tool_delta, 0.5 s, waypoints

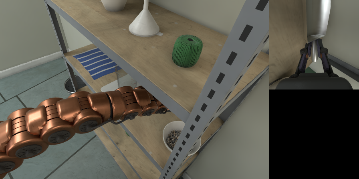R 229 606 487, 61 64 46, 48 -76 43, 15. Camera 665, 3 73 69, 100 -4 0

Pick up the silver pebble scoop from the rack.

R518442364476460518485
